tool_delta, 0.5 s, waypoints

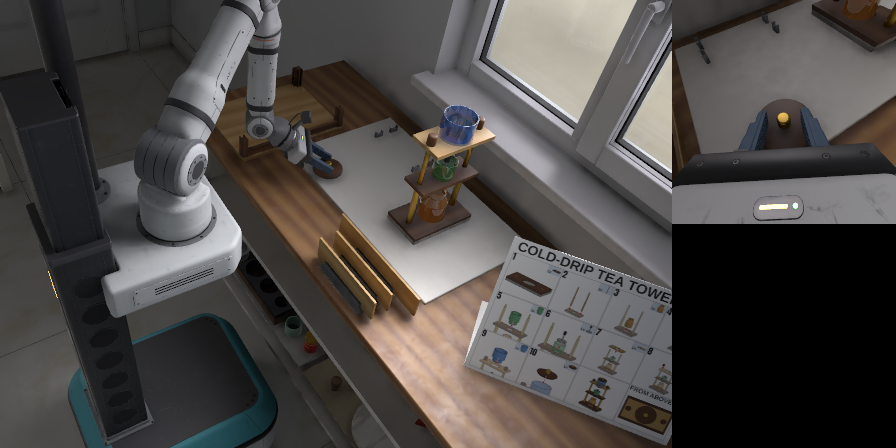R 101 1084 1280, 81 58 8, 10 0 -100, 42. Base. Camera 1884, 8 71 69, 99 -11 0

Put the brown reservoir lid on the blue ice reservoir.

R500500500500500500458 B500500500
